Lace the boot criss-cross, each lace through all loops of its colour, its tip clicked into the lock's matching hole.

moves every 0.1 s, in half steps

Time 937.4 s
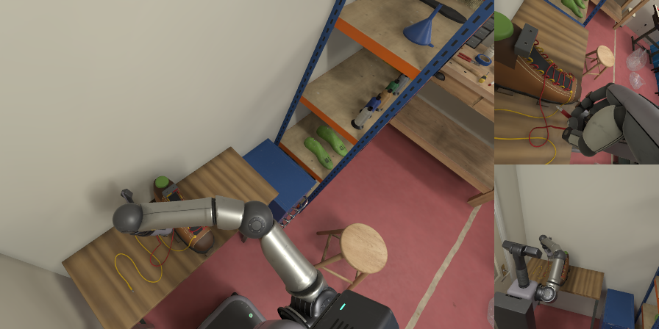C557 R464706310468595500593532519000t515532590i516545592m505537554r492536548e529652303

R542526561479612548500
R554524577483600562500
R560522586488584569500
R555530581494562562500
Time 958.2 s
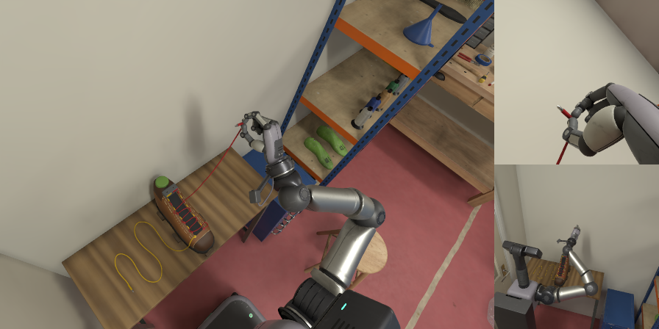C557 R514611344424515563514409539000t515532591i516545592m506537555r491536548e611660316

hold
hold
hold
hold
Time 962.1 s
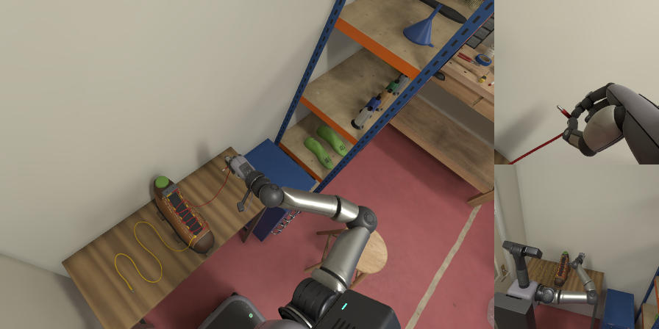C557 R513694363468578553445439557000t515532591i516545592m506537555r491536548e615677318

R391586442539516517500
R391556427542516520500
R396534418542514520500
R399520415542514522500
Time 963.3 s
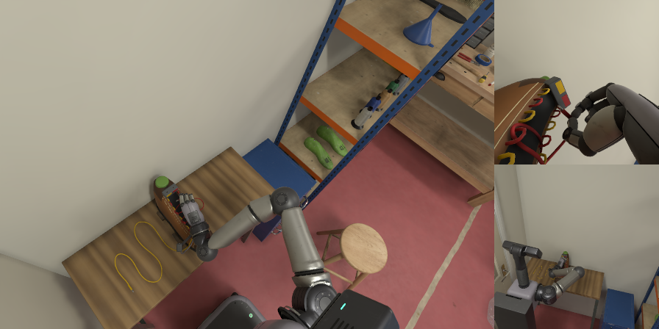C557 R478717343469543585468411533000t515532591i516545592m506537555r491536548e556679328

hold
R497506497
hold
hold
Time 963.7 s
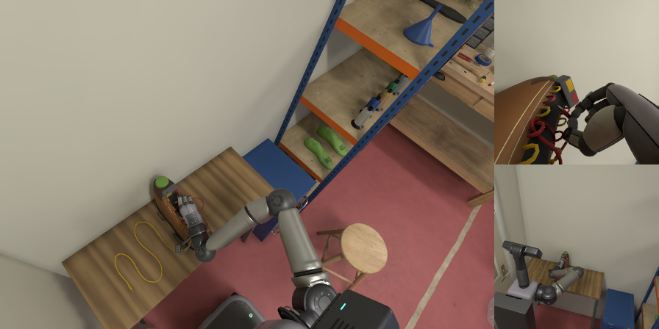C557 R477720343469543585468412533000t515532591i516545592m506537555r491536548e555681327

hold
hold
R501498498
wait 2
R494500498499496502500
R488502497499492504500
R484504498496488507500
R482506497494484509500
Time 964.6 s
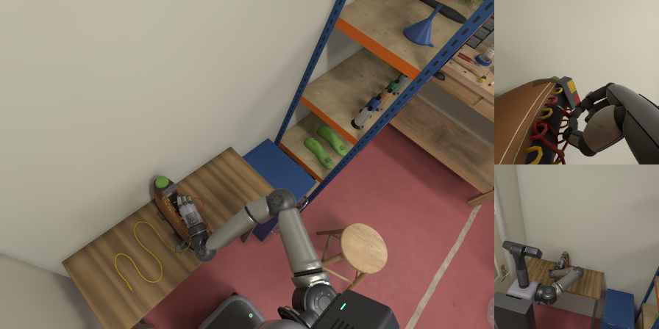C557 R476720343466543583468411533000t515532591i516545592m506537555r491536548e555681327

R480506497491478510500
R483506495489476510500
R481504493492476506500
R482504489493476502500
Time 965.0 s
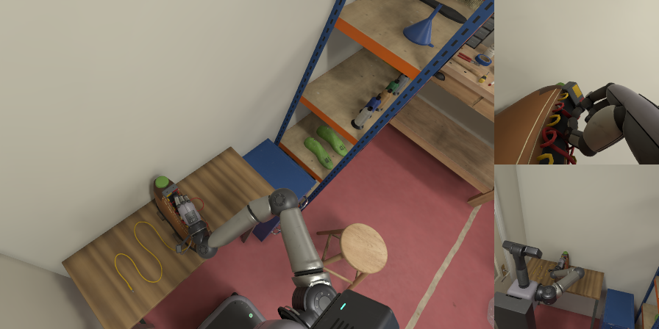C557 R473721342455545577468411534000t515532591i516545592m506537555r491536548e557681328

R483502487498480501500e514502504
R485502488498482499500
hold
hold
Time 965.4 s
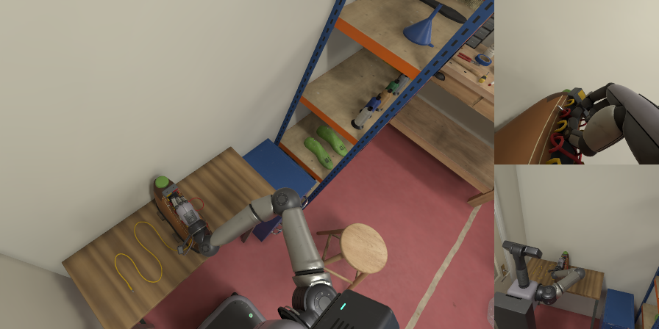C557 R470722341447546571465412532000t515532591i516545592m506537555r491536548e559681328

R495498495
hold
hold
hold
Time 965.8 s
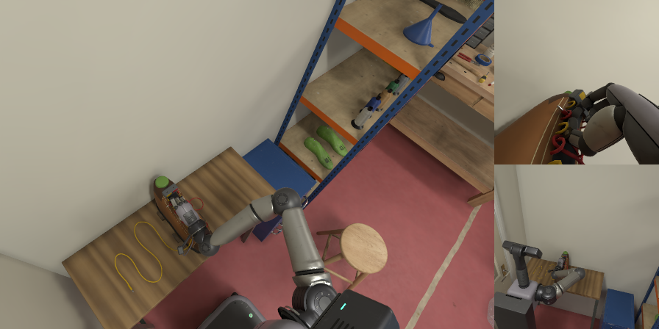C557 R470722340447547571465412532000t515532591i516545592m506537555r491536548e559681328

R501498498
R501496496t500502498i500498498m500500501r500500501
Rt500498499i499503499m500500505r501499504
R501496496t500495500i499506500r500499505
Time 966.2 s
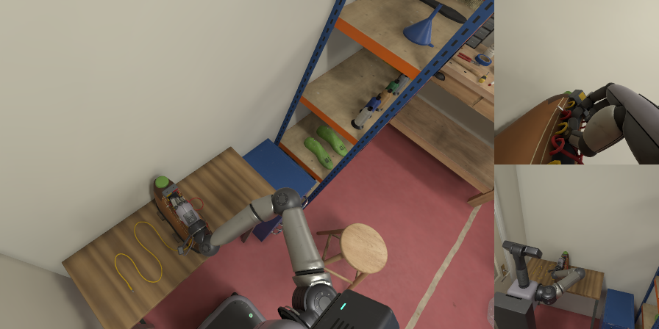C557 R470722340447547571465412532000t514532590i516546591m506537556r491535550e559680329

Ri499507500r500499505
Ri499504501m499501503r500499504
Rm499500502
R501498496
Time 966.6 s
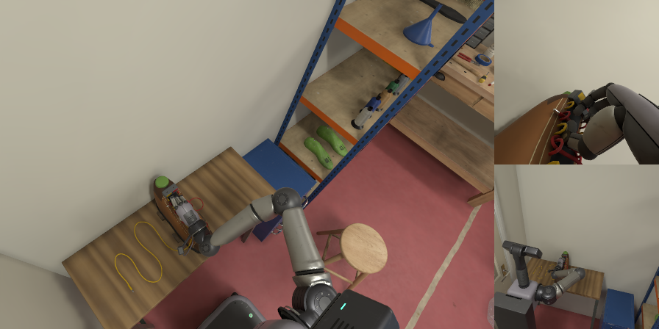C557 R470722340447547571465412532005t514527591i515552592m505537561r491534555e559680329

R504494493m500500501
R507490488m500500501
R510488484
R512488485
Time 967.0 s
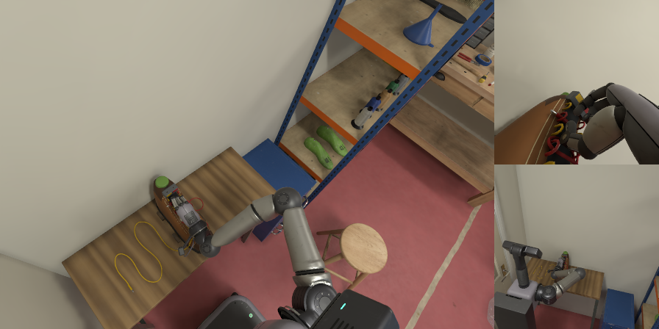C557 R471721339447547571465412532005t514527591i515552592m505537562r492534556e560680329

R509490488
hold
hold
hold
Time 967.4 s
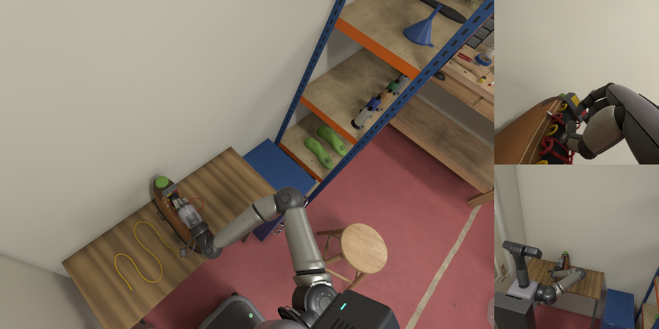C557 R472720338447547571465412532005t514527591i515552592m505537562r492534556e560679329

hold
R491498494502510492500
R484500490503524480500
R472502482504540464500
R464506478503552451500
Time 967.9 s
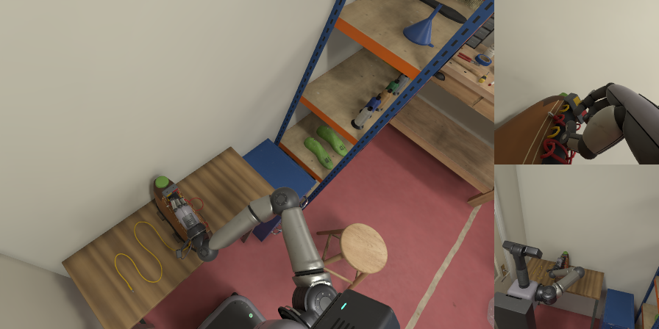C557 R471720337457549576462414534005t514527591i515552592m505537562r492534556e555679327

R465510482503552451500
R471514492503544459500
R482516504501528473500
R490514514
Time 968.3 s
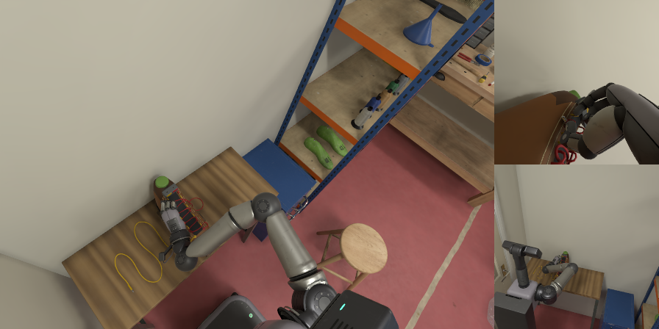C557 R467722336488554583452423543005t514527591i515552592m505537562r492534556e542679322

hold
R498506508
R499502502
hold
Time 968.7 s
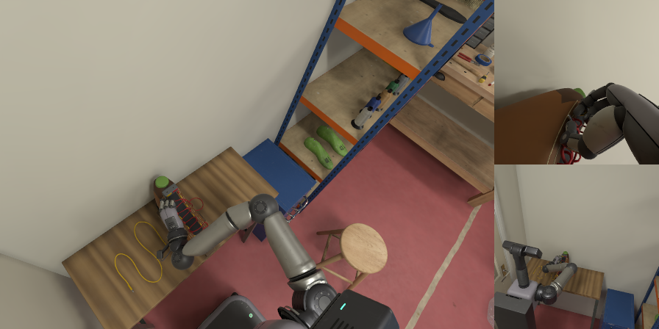C557 R467723338492555583452425545005t514527591i515552592m505537562r492534556e541680322

hold
Rt500504500i501495500
Rt500505500i501494500
hold
Rt500503500i500494499
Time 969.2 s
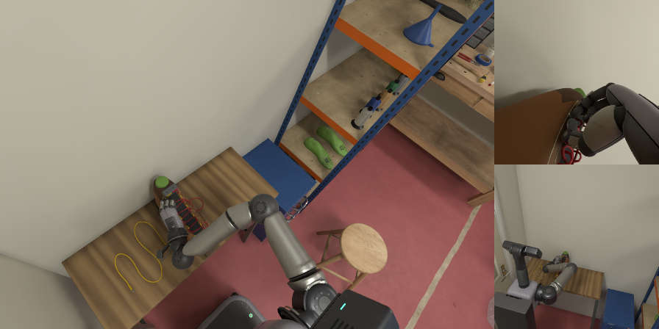C557 R467723338492555583452425545000t515531591i516547592m505537562r492534556e541680322

Rt500503500i500495499
Rt500499499i500499499
Rt501502498i501497498m500500499r500500499
Rt501503497i501496497m500500497r500500497
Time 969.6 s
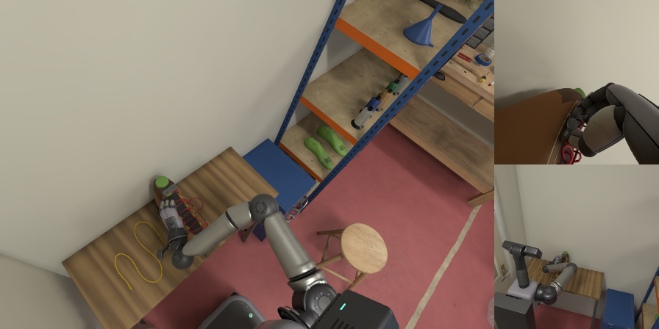C557 R467723338492555583452425545000t515531591i516545592m505537562r492534556e541680322

Rt501504498
Rt500504498m500500497
Rm500500497r500500498
Rr500500498
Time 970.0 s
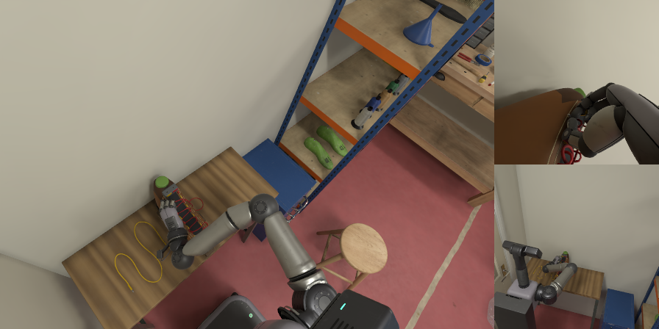C557 R467723338492555583452425545000t515531590i516545592m505537558r492534553e541680322

Rm500500497r500500498
hold
Rm500500498r500501498
R499498498500498500500
R495500495495492505500
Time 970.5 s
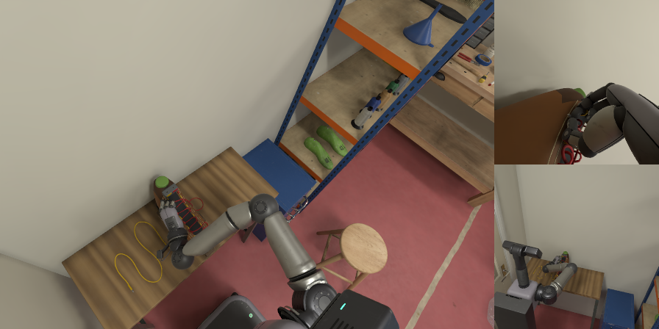C557 R466723338491555583452425545000t515531590i516545592m505537555r492534549e541680322

R491500494489482511500
R486502490481470518500r500501499e538500519
R481504487475462522500e550504524
R473506484478466521500
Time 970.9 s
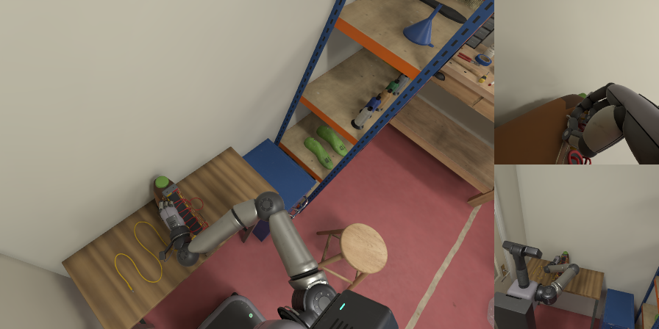C557 R464724337475561575452425545000t515531590i516545592m505537554r492535548e545680324

R468506481483474516500
R466506480
R468506481
R477502486
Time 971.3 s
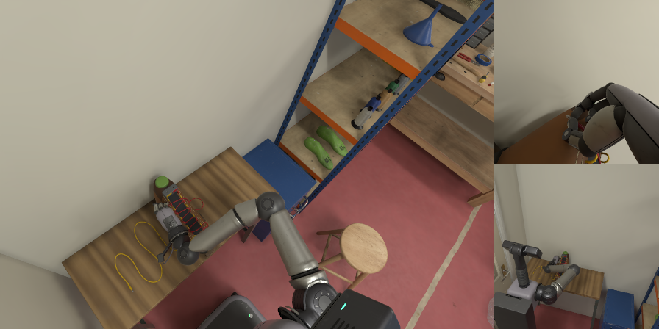C557 R458725334465563569452425545000t515531590i516545592m505537554r492536548e546681324

hold
hold
hold
hold
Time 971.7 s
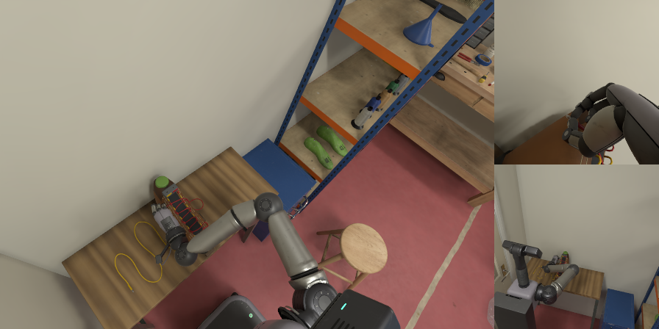C557 R457726333465564569452425545000t515531590i516545592m505537554r492536548e545681324

hold
hold
hold
hold
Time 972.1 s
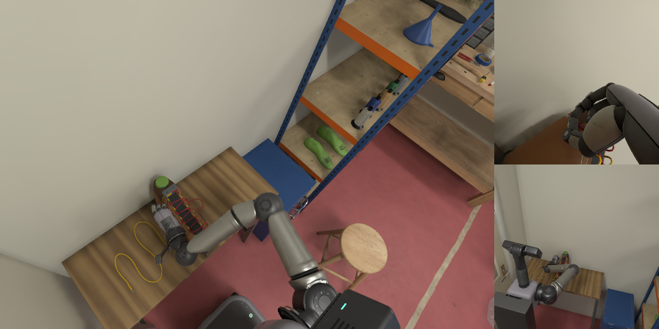C557 R457726333465564569452425545000t515531590i516545592m505537554r492536548e545681324

R500506484495500495500
R502514463490500489500
R500526430481498478500
R500538401471498469500
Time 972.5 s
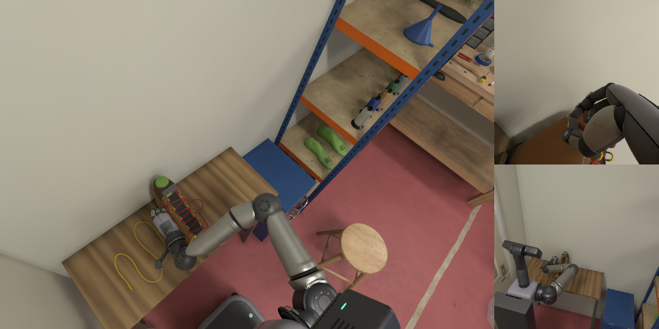C557 R458728328469569565447431549000t515531590i516545592m505537554r492536548e544681323

R500548376462498463500
R501554364459500458500e448522470
R503556358458500456500
R501558357456498455500
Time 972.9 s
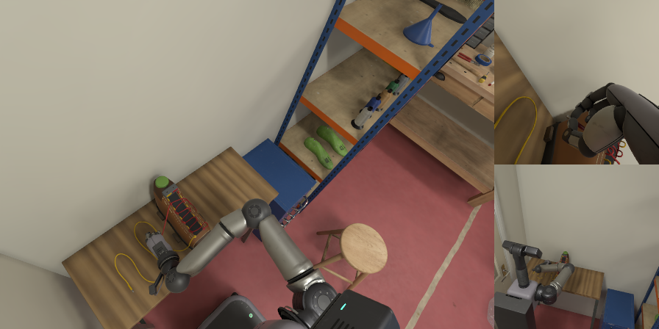C557 R458737307486586548435455561000t515531590i516545592m505537554r492536548e536684319

R501560357456498455500
R503560358456498455500
R511562373455498459500
R522562396455498467500e478548473
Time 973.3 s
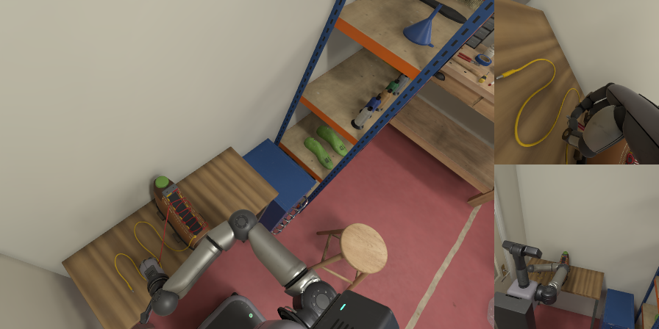C557 R460747286506596527427486567000t515531590i516545592m505537554r492536548e527689311

R535554447461498483500
R548546498468498498500
R557538536475498510500
R560534553477498515500
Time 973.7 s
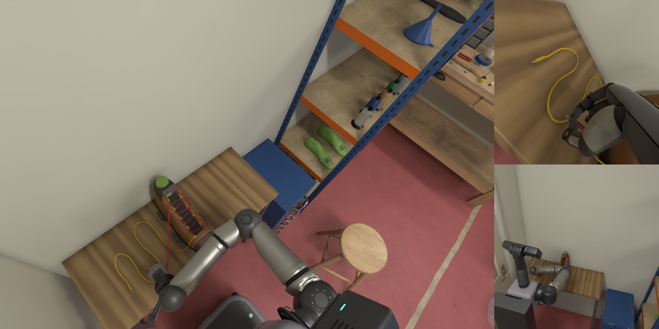C557 R467755284508599510426499568000t515531590i516545592m505537554r492536548e532694315

R557532557479500517500
R550532553481500516500e595518548
R536532537e570520531
R521530520492500506500
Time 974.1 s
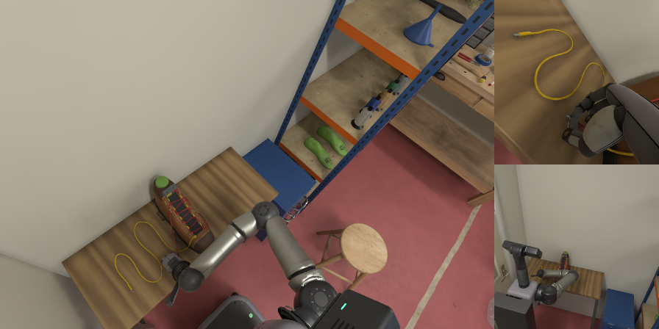C557 R474760292501600501426500567000t515531590i516545592m505537554r492536548e546696323

R511522507497500503500
hold
hold
hold
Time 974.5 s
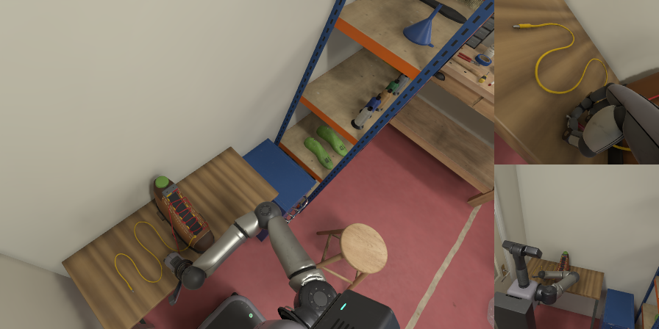C557 R474762292500600500426500567000t515531590i516545592m505537554r492536548e548698323

hold
hold
Rt501503499i501497499
Rt500501500i500499500
Rt500499500i500501500
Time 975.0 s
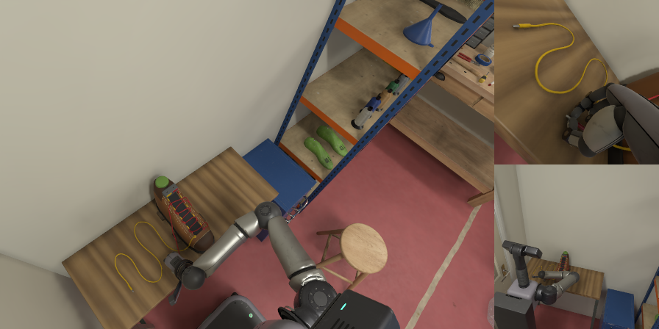C557 R474762292500600500426500568000t515531590i516545592m505537554r492536548e548698323

Rt500497500i500503500
Rt500496500i500504500
Ri499506500m500500503r500499502
Rm500500505r500499504
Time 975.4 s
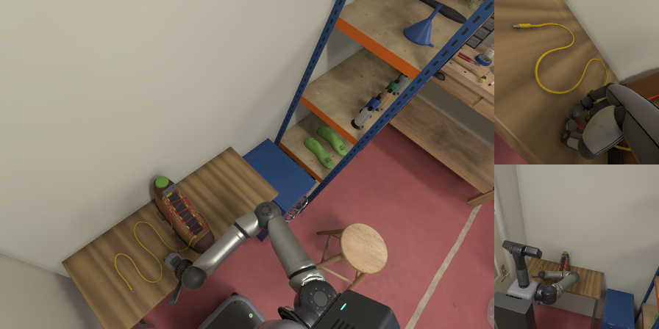C557 R474762292500600500426500567003t515528590i516550592m505537556r492535549e548698323

Rm500500505r500499505
Rm500500505r500499504
Rr500499503
Rr500500502
hold
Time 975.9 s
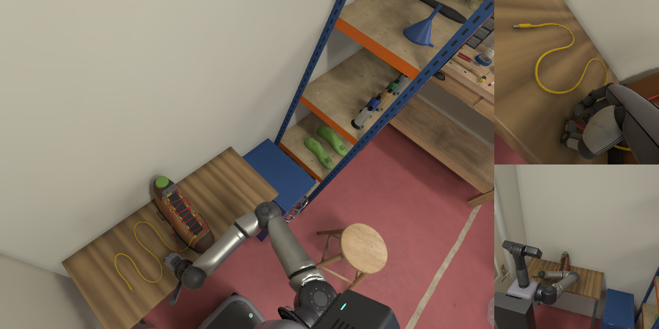C557 R474762292500600500426500567005t515527590i515552592m505537562r492534555e548698323

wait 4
R500496500
R505488505
R511480511
R521480522
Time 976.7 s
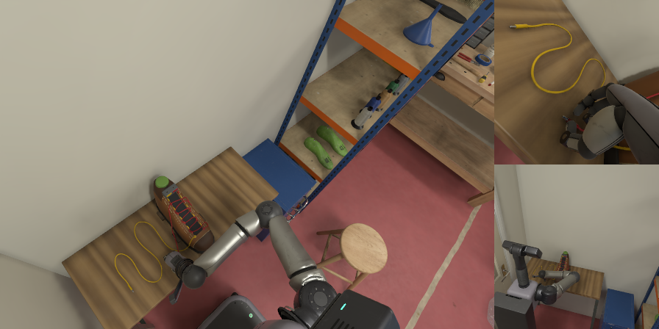C557 R475760293500600500426500567005t515527590i515552592m505537562r492534555e549697324

R526484526
R521492520
hold
hold
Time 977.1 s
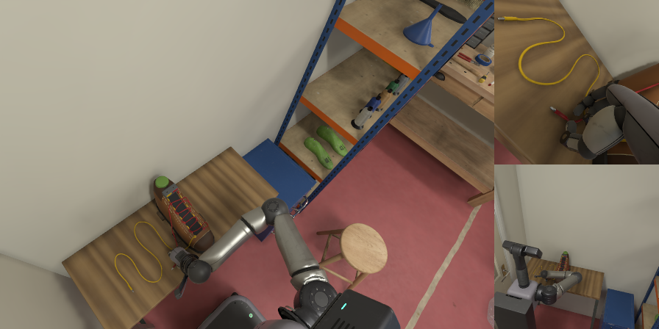C557 R478759296500600500426500567005t515527590i515552592m505537562r492534555e554695326

hold
hold
R496500499500492500500
R494504498500482500500
R490508497500468500500
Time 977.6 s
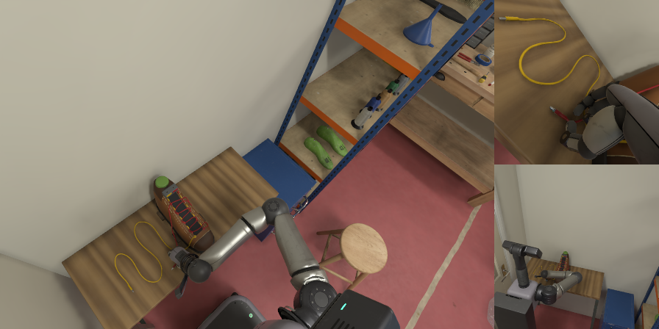C557 R478759296500600500424500565005t515527590i515552592m505537562r492534555e554695326

R491514495500462500500e515500504
R493516496500468500500
R497518497500478500500
R499514498
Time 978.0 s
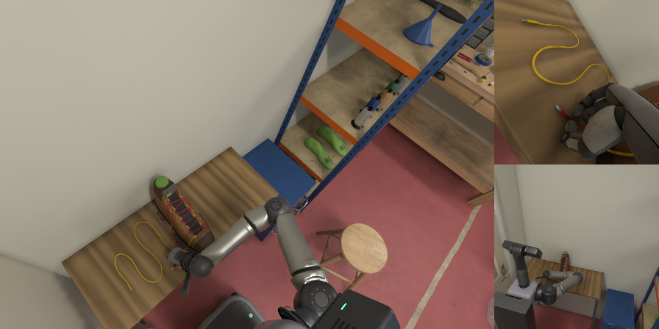C557 R477761296500600500414500551005t515527590i515552592m505537562r492534555e556695327

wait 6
R499502498
hold
Ri499500500
hold
hold
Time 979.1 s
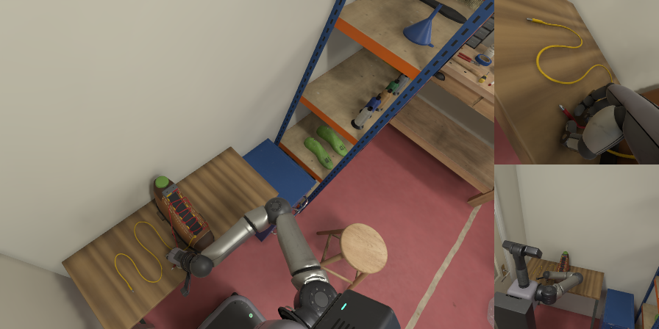C557 R477763296500600500413500550004t515527590i515552591m505537562r492534555e556695327

Rt500505500i500496500
hold
Ri501496500
Rt500503500i500496501
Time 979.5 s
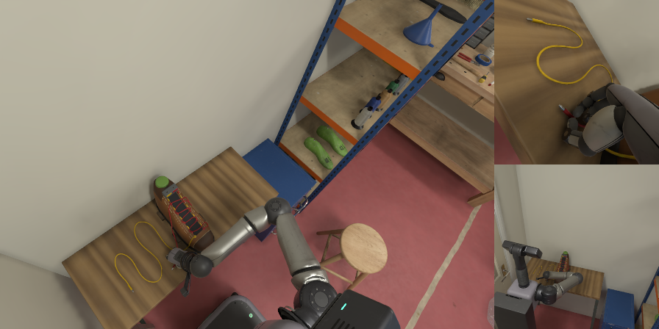C557 R477763296500600500413500550000t515532590i516548591m505537562r492534555e556695327

Ri500496501
Rt500503500i500496500
Rt500500499i500499499
Rt501504498i501496498m500500498r500500498
Rm500500497
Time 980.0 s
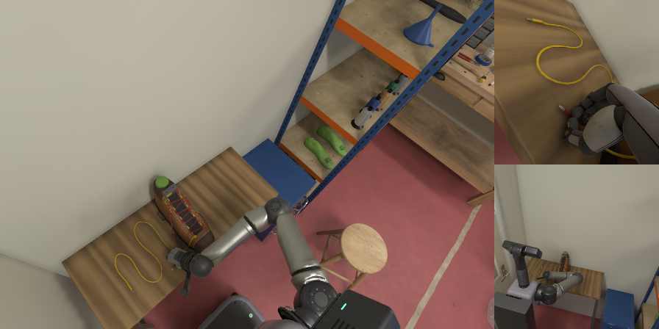C557 R477763296500600500413500550000t515532590i516546591m505537561r492534555e556695327

Rr500500497
Rm500500497
Rr500500498
Rm500500497r500500498
hold
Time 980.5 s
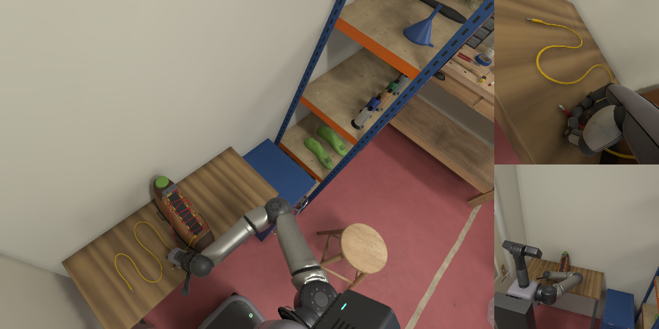C557 R477763296500600500413500550000t515533590i516546591m505537557r492534551e556695327

Rm500500498r500500498
R501490498
R501470498
R500432500502500501500m500501499r500501499
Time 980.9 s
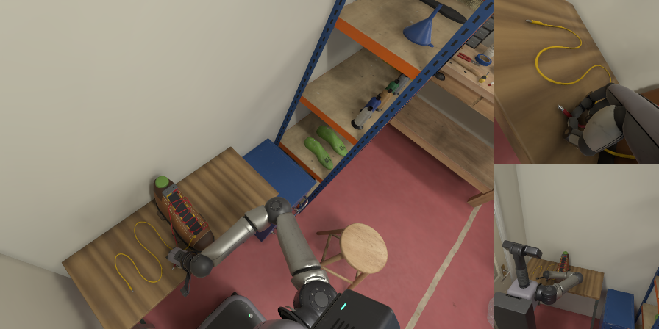C557 R477761296500600500413500550000t515533590i516546592m505537555r492534549e556695327

R498386499501502502500e510448509
R496348499505506512500
R492326498511514528500
R486314498517520544500e517436507
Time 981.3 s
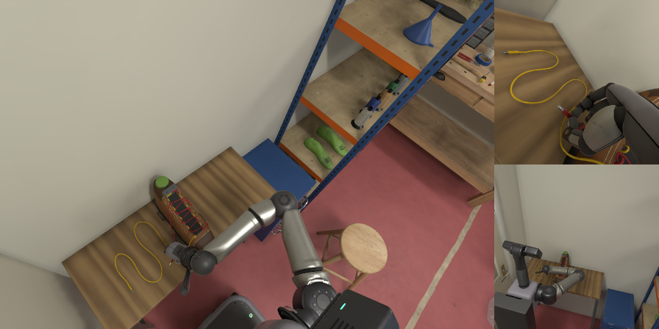C557 R476739297492600503416492553000t515533590i516546592m505538554r492535549e558686328

R480310497521526560500e504444499
R478308498526530567500e495450497
R480308499526530571500e488450493
R485308500527528569500e484446490
